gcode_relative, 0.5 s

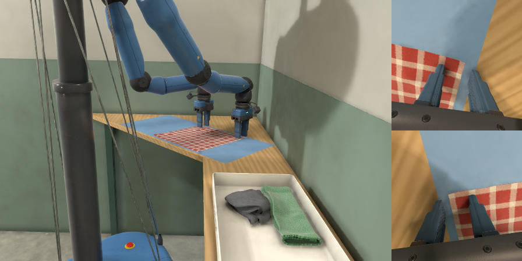R 579 3 813, -1 0 -100, -94 -34 1, 38. L 498 228 813, 0 0 -100, 94 34 0, 38. Base. Camera -202 -1193 1241, 40 87 -28, 91 -42 2

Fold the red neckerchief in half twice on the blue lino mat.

T1 G91 G1 X-6.4 Y-2.3 Z-1.9 A-0.1 B0.1 C0.0 S19.9
T2 G91 G1 X-6.8 Y-2.6 Z-1.2 A0.1 B0.2 C0.0 S20.1
